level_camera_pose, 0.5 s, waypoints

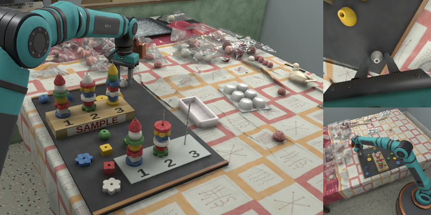R -114 605 1195, 0 100 0, -92 0 39, 44. Camera 636, 3 52 85, 100 -7 0
R471651549500600500408500539044

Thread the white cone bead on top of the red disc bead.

R471654549500600500408500539023
